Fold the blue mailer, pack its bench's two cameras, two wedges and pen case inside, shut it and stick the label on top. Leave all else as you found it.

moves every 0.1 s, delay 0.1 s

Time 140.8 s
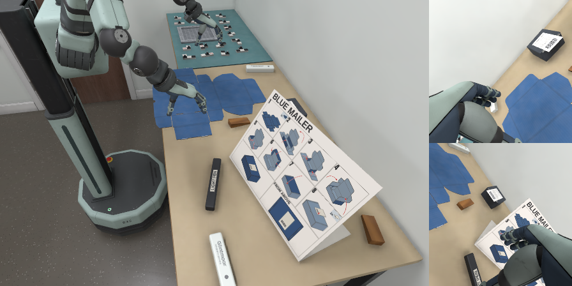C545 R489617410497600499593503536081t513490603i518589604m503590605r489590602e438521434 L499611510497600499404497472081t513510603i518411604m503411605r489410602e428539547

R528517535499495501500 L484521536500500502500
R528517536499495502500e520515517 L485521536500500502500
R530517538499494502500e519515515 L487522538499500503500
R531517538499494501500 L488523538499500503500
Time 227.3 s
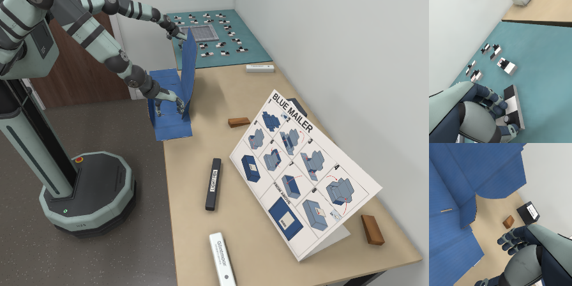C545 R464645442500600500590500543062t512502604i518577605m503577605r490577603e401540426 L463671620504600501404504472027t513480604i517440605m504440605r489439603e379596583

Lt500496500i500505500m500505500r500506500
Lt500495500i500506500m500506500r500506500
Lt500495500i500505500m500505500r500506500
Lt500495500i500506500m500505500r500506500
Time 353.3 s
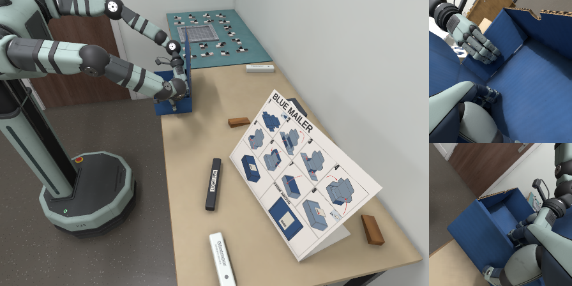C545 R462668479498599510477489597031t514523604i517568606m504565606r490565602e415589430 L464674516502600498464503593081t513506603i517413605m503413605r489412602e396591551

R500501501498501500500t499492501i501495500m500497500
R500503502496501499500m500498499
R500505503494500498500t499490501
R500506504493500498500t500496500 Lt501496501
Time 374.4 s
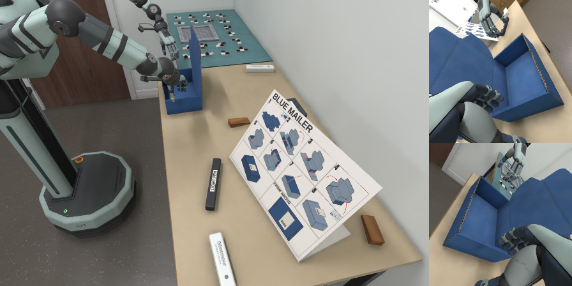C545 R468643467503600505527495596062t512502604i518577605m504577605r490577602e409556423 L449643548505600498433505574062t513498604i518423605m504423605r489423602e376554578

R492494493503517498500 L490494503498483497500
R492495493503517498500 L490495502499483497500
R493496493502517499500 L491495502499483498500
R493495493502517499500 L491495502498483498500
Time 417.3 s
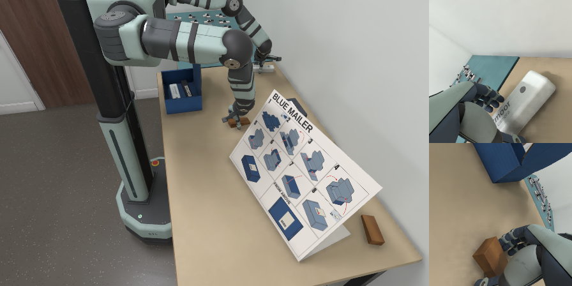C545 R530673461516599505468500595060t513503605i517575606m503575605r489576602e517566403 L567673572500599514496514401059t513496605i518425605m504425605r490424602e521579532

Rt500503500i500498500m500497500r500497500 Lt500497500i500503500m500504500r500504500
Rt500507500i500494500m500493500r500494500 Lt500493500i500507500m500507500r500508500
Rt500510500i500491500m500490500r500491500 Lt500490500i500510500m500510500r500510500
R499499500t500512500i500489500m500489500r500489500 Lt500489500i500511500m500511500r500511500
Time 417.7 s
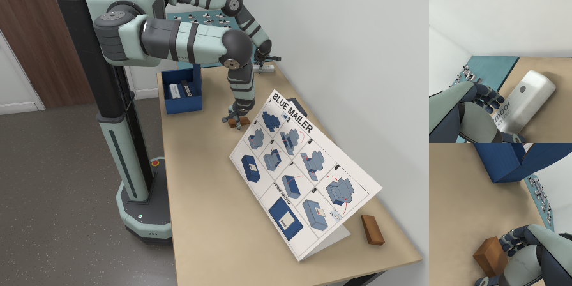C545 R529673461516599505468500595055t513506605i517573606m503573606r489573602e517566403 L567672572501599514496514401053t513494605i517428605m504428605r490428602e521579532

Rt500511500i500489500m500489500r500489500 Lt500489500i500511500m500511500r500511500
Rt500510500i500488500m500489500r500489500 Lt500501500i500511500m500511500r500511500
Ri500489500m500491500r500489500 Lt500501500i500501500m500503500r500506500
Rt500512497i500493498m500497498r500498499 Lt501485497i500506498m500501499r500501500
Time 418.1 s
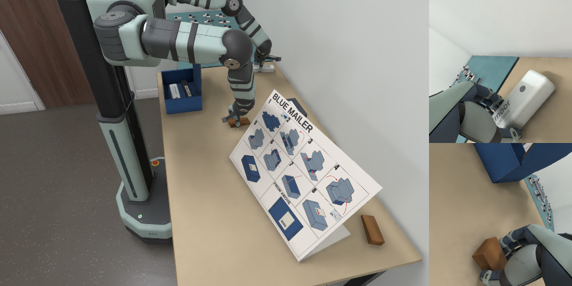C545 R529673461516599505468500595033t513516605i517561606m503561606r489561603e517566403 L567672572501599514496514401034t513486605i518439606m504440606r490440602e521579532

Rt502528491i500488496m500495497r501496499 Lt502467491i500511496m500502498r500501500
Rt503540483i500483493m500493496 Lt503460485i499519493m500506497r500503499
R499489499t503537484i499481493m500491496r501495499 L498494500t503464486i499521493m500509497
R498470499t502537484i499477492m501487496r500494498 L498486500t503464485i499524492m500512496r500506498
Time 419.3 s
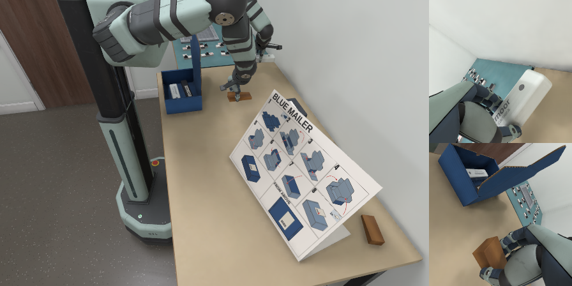C545 R527636461517598506469500595030t515518604i517560605m504560605r489558602e508534395 L565656572501599514496514401031t514483605i516440605m503440605r490441602e522562537

R495453498e479470492 L493479499
R495454498e477473492 L493479499
R494454499e476475491 L493480498
R494453499499501500500e475477492 L493479498
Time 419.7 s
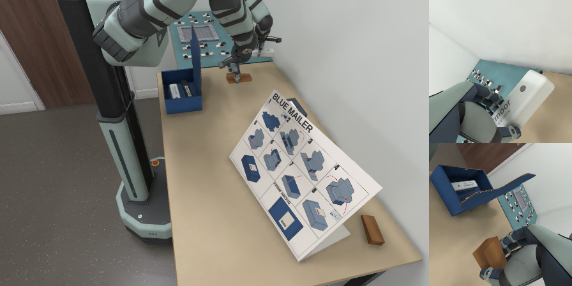C545 R525615460517598506468500595030t515518604i517560605m504560605r489558602e498520391 L563648571501599514496514401031t513484605i518440605m503440605r490440602e520553539

R495453499 L493479498
R494453499 L493480498
R496464499t499536484 L494484499
R498483499 L497492499
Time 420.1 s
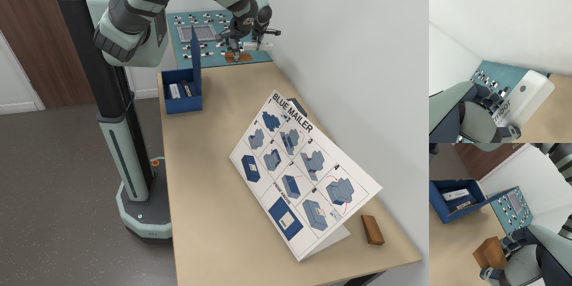C545 R522593460517598505469501595030t515518604i517560605m504560605r489558602e484509386 L560638571501599514496514401031t513484605i518440605m503440605r490440602e518544542

hold
hold
hold
L498498500
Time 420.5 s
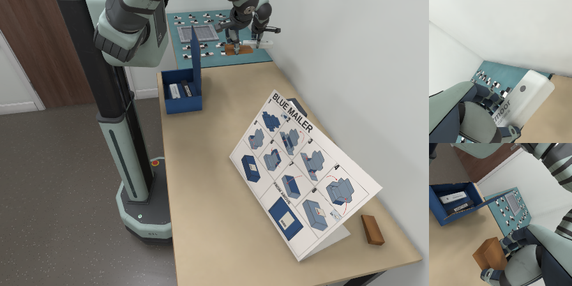C545 R522591460517598505469501595030t513517604i517560605m504559605r489559602e484509386 L560637571501599514496514401031t513484605i518440605m503440605r490440602e518543541

R497499500
R496499500
hold
R498500499
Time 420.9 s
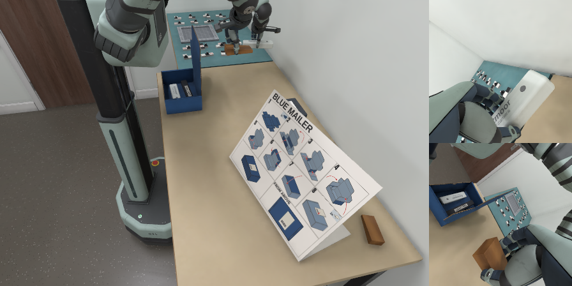C545 R522591460517598505469501595030t513517604i517560605m504559605r489559602e484509386 L560637571501599514496514401031t513484605i518440605m503440605r490440602e518543542

L499499499
hold
hold
B497500501
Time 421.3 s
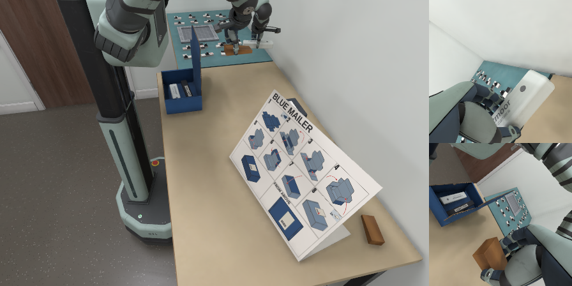C545 R522591460517598505469501595030t513517604i517560605m504559605r489559602e484509386 L560637571501599514496514401031t513484605i518440605m503440605r490440602e518543542

B489500504
B478501508
B468501512
R493497501 B460501515
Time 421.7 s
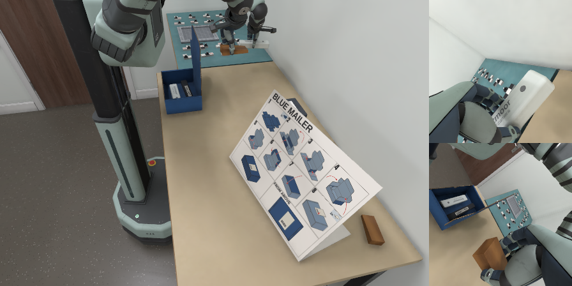C545 R514591462516599505467500594030t513517604i517560605m504559605r489559602e477509388 L550638574500599514498514401031t513484605i518440605m503440605r490440602e507543545

B452500517
B446501519
B440501522
B436501524
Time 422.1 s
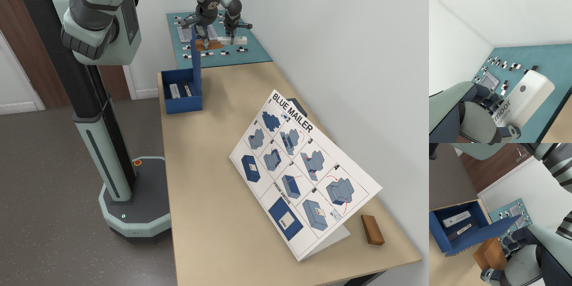C545 R493591468516598506462501593030t513517604i517560605m504559605r489559602e464509391 L524637581500599514503514401031t513484605i518440605m503440605r490440602e487543549

B434500524
B433500524
B433500525
B435501524
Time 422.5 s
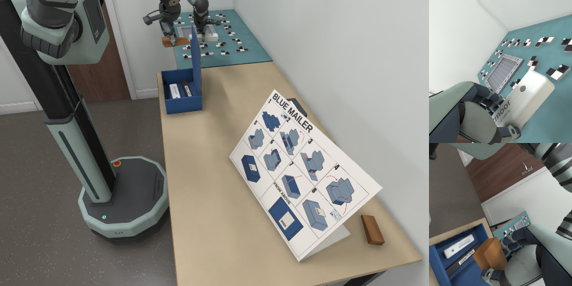C545 R460591475516598507454501589030t513517604i517560605m504559605r489559603e435509396 L480637591499599514512514402031t513484605i518440605m503440605r490440602e444543555

B439501522
B443501521
B449500519
B457500516
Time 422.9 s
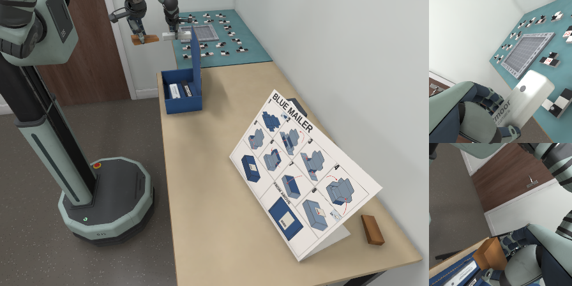C545 R437591478515598508449501586030t513517604i517560605m504559605r489559603e419509398 L450637595498599514517514402031t513484605i518440605m503440605r490440602e419543557

B465501513
B474501510
B483500506
hold
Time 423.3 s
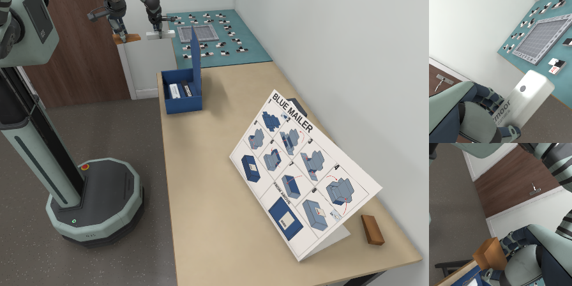C545 R422591479515598509446501584030t513517604i517560605m504559605r489559603e406509399 L432637596497599514521514403031t513484605i518440605m503440605r490440602e400544557

hold
hold
hold
hold
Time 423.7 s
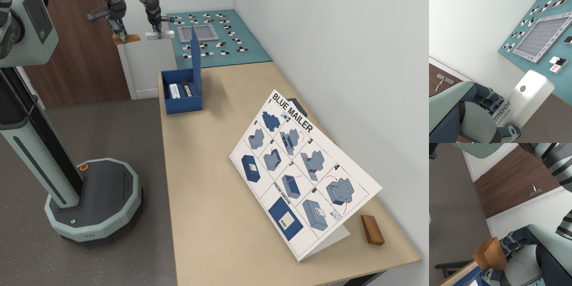C545 R423591479515599509446500584030t513517604i517560605m504559605r489559603e404509399 L432638596497599514521514403031t513484605i518440605m503440605r490440602e398543557

hold
hold
hold
hold
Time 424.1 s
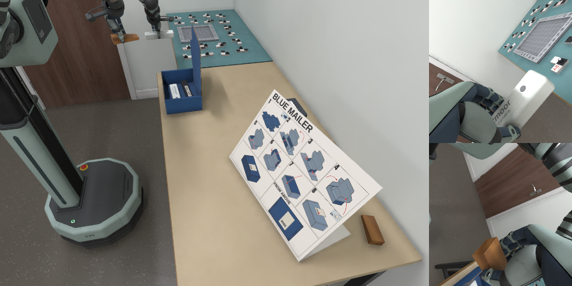C545 R422591479515598509446501584030t513517604i517560605m504559605r489559603e404509398 L431637596497599514521514403031t513484605i518440605m503440605r490440602e398543557

R507505494501508500500 L504500486500507500500
R513509489503515501500 L507501473500514500500
R515510486503517501500 L508500468500516500500
R515511486503518500500 L508501467500516500500
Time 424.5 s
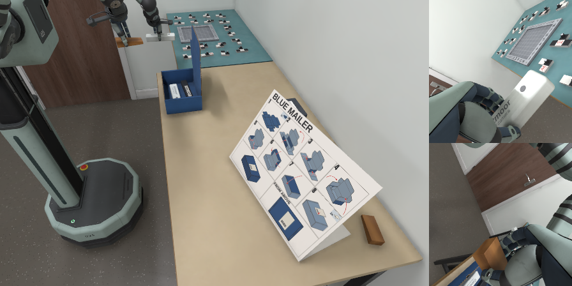C545 R426594477515598509459498591030t513517604i517560605m504559605r489559603e404510396 L433638589499599514508514401031t513484605i518440605m503440605r490440602e398542556

R516512487503518500500 L508502469500516500500
R517512488503518501500 L508502470500516500500
R517511488503517501500 L508502470500516500500
R516511488503517501500 L508502470500516499500
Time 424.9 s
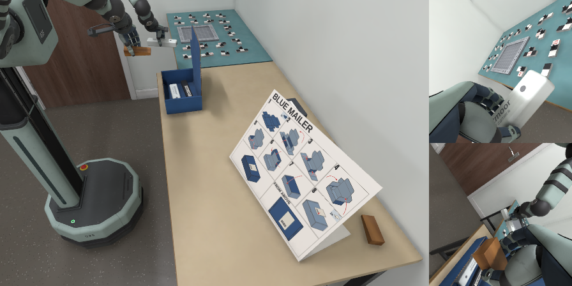C545 R434599471516598509485493599030t513517604i517560605m504559605r489559603e405514390 L437639575502599514483514402031t513484605i518440605m503440605r490440602e400539550

R514510489503518501500 L508502469500516499500
R512509491503518500500 L508502469500516500500
R511508491502518500500 L508502470500516500500
R511508492503518501500 L509502471500516500500
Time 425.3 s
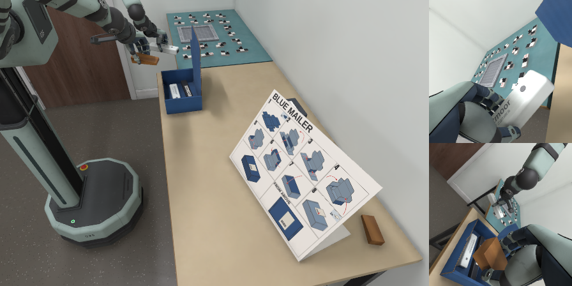C545 R441604466517598509516488598030t513517604i517560605m504559605r489559603e406518385 L442641560506599513457514411031t513484605i518440605m503440605r490440602e402538543

R512509492503517501500 L508502470500516500500
R513509491503517500500 L508502470499515500500
R512508491503518500500 L508502470499516500500
R512508491502518501500 L508502471500516500500e503503492
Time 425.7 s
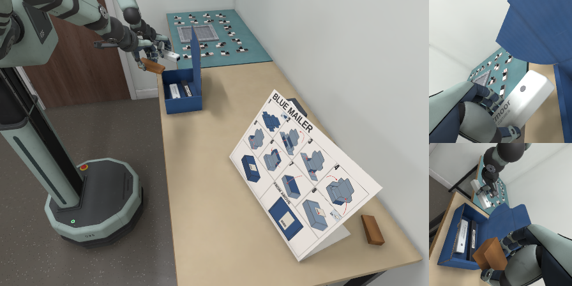C545 R447608462518598509539484591030t513517604i517560605m504559605r489559603e408520384 L446642548509599511439514422031t513484605i518440605m503440605r490440602e404538539

R512508491502517501500 L508502470500516500500
R512508492503517500500e507507502 L509502471500516500500
R512508492503518500500e508507503 L509502471500516499500
R513509491503518501500 L508502470499516499500
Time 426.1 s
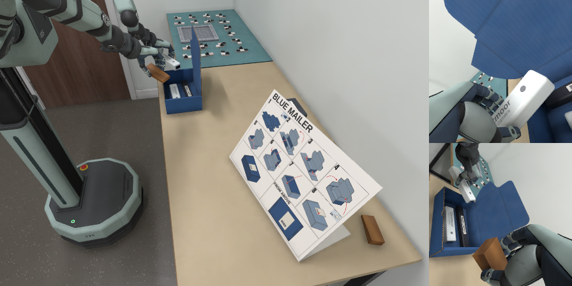C545 R453612458519598509562481577030t513517604i517560605m504559605r489559603e410522385 L450643535511599509422514439031t513484605i518440605m503440605r490440602e405538534

R516512488502518501500 L508502470500516500500
R520513486502518501500 L508501470500516500500
R521514486503517500500 L508502470499516500500
R520513487503517500500 L509502471500516500500
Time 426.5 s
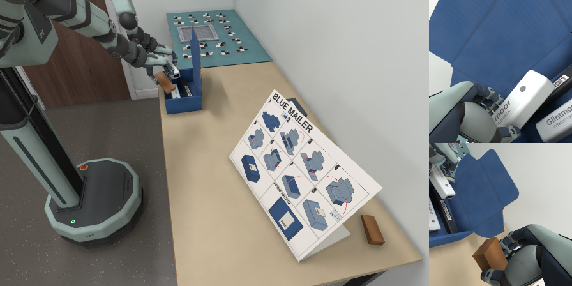C545 R461617453519598508580480556030t513517604i517560605m504559605r489559603e413524387 L454644521513599506409514460031t513484605i518440605m503440605r490440602e406539530

R519513487502518501500 L508502471500516500500
R518512488502517501500 L508503473499515500500
R510506493502510500500 L505512484499509500500
R502501498 L502522496t501463485m501511497
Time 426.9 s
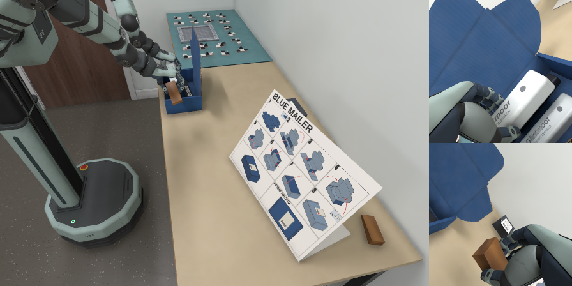C545 R470623447519598507592480534030t513517604i517560605m504559605r489559603e418528391 L459646509513599502403514481031t513484605i518440605m503440605r490440602e406539527

L501526501
L502526502500500499500
L502526501
L501525501t501471491i498518495m500508498r500504499
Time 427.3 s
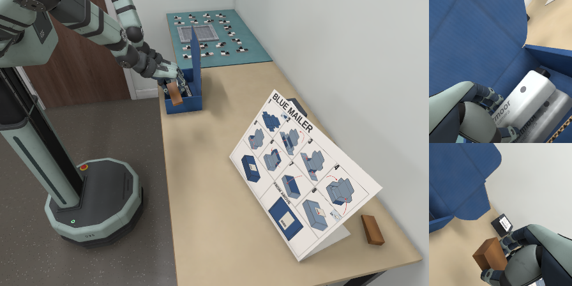C545 R470623447519598507592479533030t513517604i517560605m504559605r489559603e418529391 L460660509514599502403514482031t512483604i518440605m504440605r490439602e410552525

L500515501t500490498i499506499m500503499r500502500
Lt501500500i501500500m500499500r500499500
Lt501500500i501499500
Lt500500499i501499500m500499500r500499500
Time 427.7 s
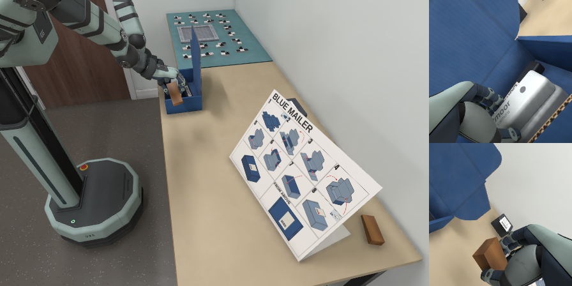C545 R470623447519598507592479533030t513517604i517560605m504559605r489559603e418529391 L460664509514599502403514482035t512486605i518439606m504438606r490438602e410556525

R499499501 Li500499500m500499500r500499500
Lt500502500i500497500m500497500r500497500
Lt500506500i500493500m500494500r500494500
Lt500507500i500492500m500493500r500492500
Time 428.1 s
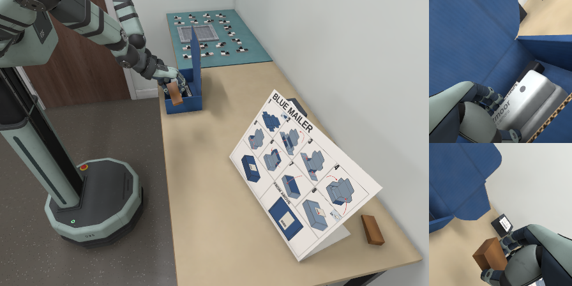C545 R470623447519598507592479533030t513517604i517560605m504559605r489559603e418529391 L460664509514599502403514482040t512488604i518435606m504435606r490435602e410556525

Lt500503500i499496500r500495500
R499499501 L499496500t501500500m499499499r500498500
R500501503499501500500 L497479500t501498501i499501500m499501500r500501500
R500502506 L494461502t500498500
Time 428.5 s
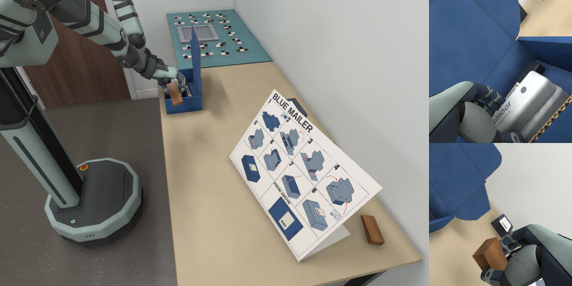C545 R470623447519598507592479533030t513517604i517560605m504559605r489559603e418529391 L460662509514599502403514482048t512491604i518431606m503431605r490431602e410555525

R500502507500501500500 L492456509
R499502507 L491460519t500499500
R500503507500501499500 L490469530500501500500e485470529
R501503507 L489478540500503499500
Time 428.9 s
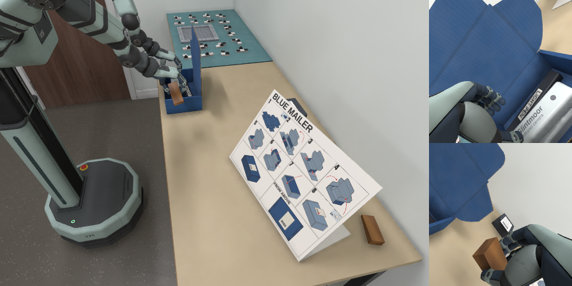C545 R471625449519598507593479531030t513517604i517560605m504559605r489559603e420529395 L457644515514599502403514482045t512490604i517431606m503432606r490431602e406539529

R501503508 L489482544500503498500
R500502507500501500500 L489483545500503498500
R500502506 L488484544500503499500
R500502506500501500500 L488484543500502499500
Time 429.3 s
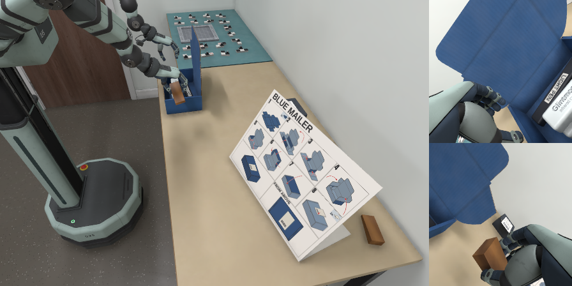C545 R472627453520598507593479530030t513517604i517560605m504559605r489559603e422531399 L452636536517599502402517487045t513490605i517431606m503432606r490431602e395528549

R500503506 L488484544500502499500
R501503506500501500500 L489485544500503499500
R501503506 L489484544500503498500
R500503505500501500500t501537485i501478493m500488496r501493498 L489484544501502498500
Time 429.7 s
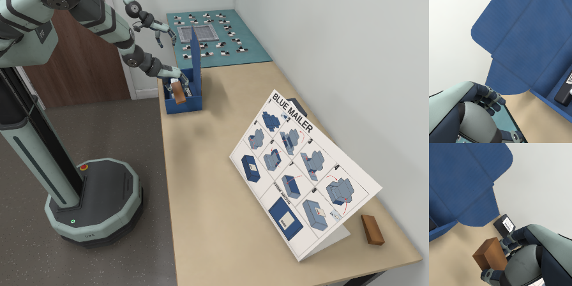C545 R472628455520598506594479529030t512517604i517560605m504559605r489559603e423532402 L449630553519598501402519490045t513489605i517431606m503432606r490431602e386525560

R500502505 L489484544501502499500
R501503508499501500500 L489485540500503499500
R502507521497501501500i498480494 L493490524
R502512535495500502500
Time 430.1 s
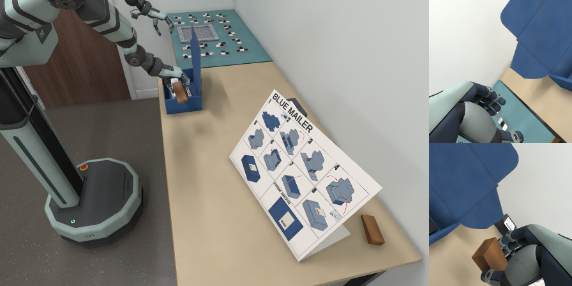C545 R473630459519598505594480528030t512517604i520559605m503559605r490559603e424533406 L444623571521598501402521494045t513489605i517431606m503432606r490431602e373523570

R502514542494499503500 L500500501
R502514543494499504500
R501513542494500504500
R500513541494500503500t503538485i499480493
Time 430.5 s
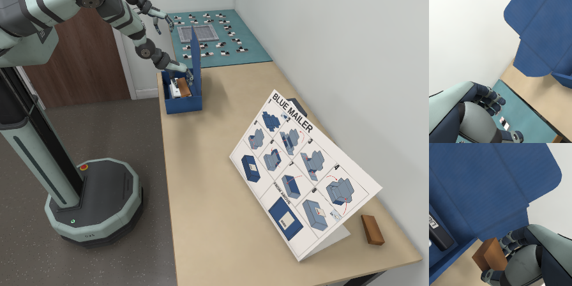C545 R474637477513599496595488530030t512517604i518559606m503559605r489559603e427539426 L445623572521598501402521494045t513489605i517431606m503432606r490431602e372523571

R501512542495499503500
R502513542495499503500
R502513542494499503500e488534543
R501514540495499503500e488542537
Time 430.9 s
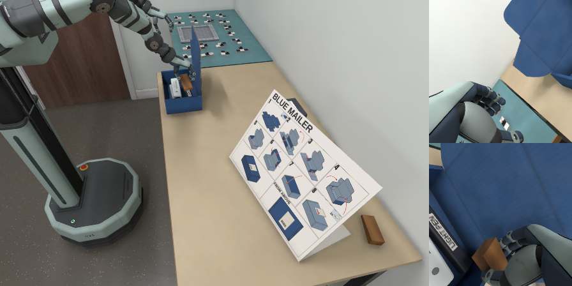C545 R475643496508599487595496532030t512517604i518559606m503559605r489559602e424549446 L444623572521598501402521494045t513489605i517431606m503432606r490431602e372522571

R501519525e492542521 Le502502500
R502525507499500500500e496536509 Le502502500
R503528499t504538484r500493498
R502529499501500499500
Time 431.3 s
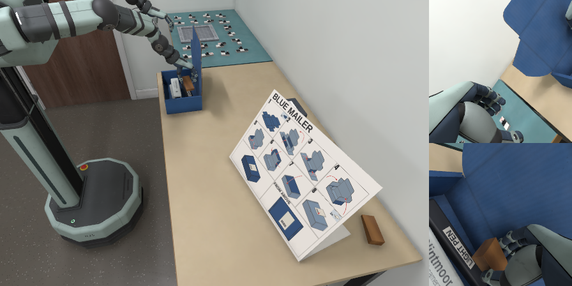C545 R476653505505598483595501532030t512517604i518559606m503559605r489559602e420565456 L444623572521598501402521494045t513489605i517431606m503432606r490431602e372522571

R502529500e492534505
R502527500t502530490i499485495m500491497r501495499
R501517499t500511498i500495499m500497499r500499500
Rt499500500i500501500m500501500r500501500
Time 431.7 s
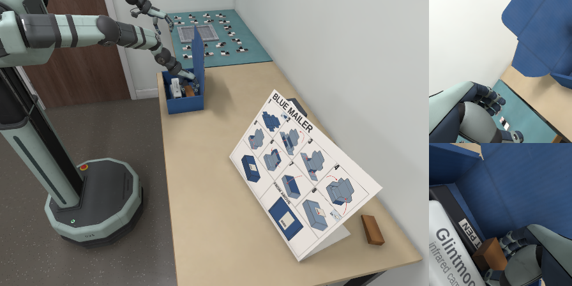C545 R477666505506598483595500531031t513516605i518559605m503559605r489559602e416580459 L444623572521598501402521494045t513489605i517431606m503432606r490431602e372522571

Rt500499500
Ri500501500m500501500r500501500
Rt500500499i500501500m500501500r500501500
Rt500498500i500503500m500504500r500503500
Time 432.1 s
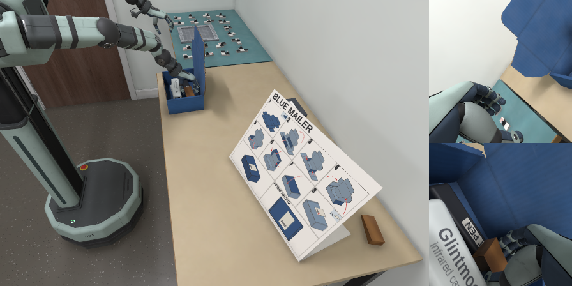C545 R477666505506598483595500531035t513514605i518561606m503560606r489560602e416580459 L444623572521598501402521494045t513489605i517431606m503432606r490431602e372522571

Rt500495500i500506500m500508500r500506500
Rt500494500i500507500m501511499r500508500
Rt500497500i500504500m501511499r500505500
Rt501500500m501508499
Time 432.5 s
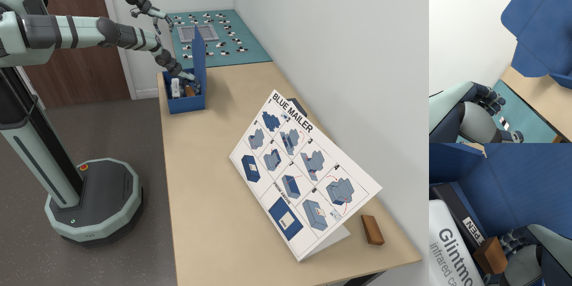C545 R477666505506598483595500531045t512510604i518567606m503568605r489567602e416580459 L444623572521598501402521494045t513489605i517431606m503432606r490431602e372522571

Rt500501500i499500500m500506499
R499496498
R497480497t500501500m499502500
R496462496m499500500
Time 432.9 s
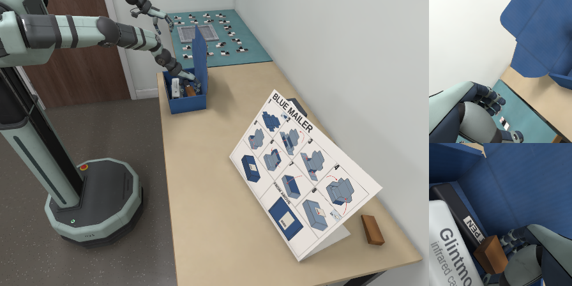C545 R477665505506598483595500531048t512511604i517568606m504574604r489568602e416579459 L444623572521598501402521494045t513489605i517431606m503432606r490431602e372522571

R495454496m500496501
R494457497500500501500m500494501
R495473498
Rm500497500
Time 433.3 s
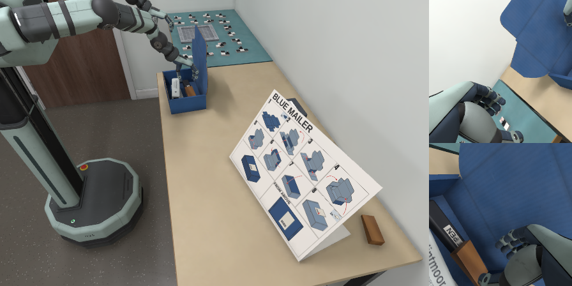C545 R475646505506599484595500532045t513511604i517568606m503570605r489568602e421563454 L444623572521598501402521494045t513489605i517431606m503432606r490431602e372522571

hold
hold
R499499498
hold
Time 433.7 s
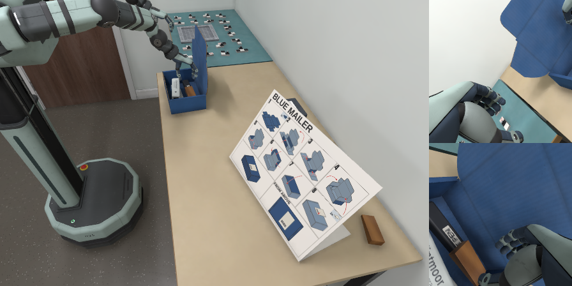C545 R475646505505599484595500532044t513511604i517568606m503568605r489568602e422561454 L445623572521598501402521494045t513489605i517431606m503432606r490431602e372522571

L498498498
L498498498
hold
hold
R492501505504503501500t500499500
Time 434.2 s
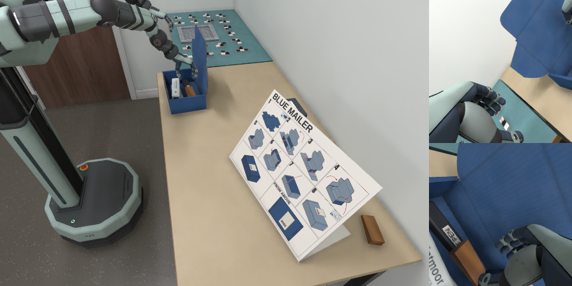C545 R475646504505599484595500532044t513511604i517568606m503568605r489568602e422561453 L444623572521598501402521494045t513489605i517431606m503432606r490431602e372522571

R484503511508506502500
R478506514508508504500 L498499499
R476509516507508506500
R474511517505507507500
